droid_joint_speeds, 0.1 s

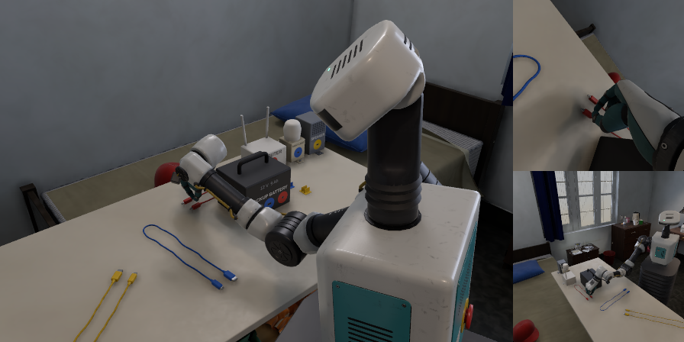R joints 49 10 71 -7 -78 5, 663 -363 37, -4 -18 -98, 97 -23 0, 0, tips 17 41 121, 17 54 121, 6 44 72, -10 40 65, -22 39 58. Torso joints 244. Base. Camera -56 480 767, 45 -74 -51, -86 -51 -1

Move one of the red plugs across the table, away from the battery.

[-0.07, -0.03, -0.03, -0.09, 0.11, 0.03, 0.88, 0.000, 0.000, 0.000, 0.000, 0.000, 0.000, 0.000, 0.000, 0.000, 0.000, 0.000, 0.000, 0.000, 0.000, 0.000, 0.000, 0.000, 0.000, 0.00]
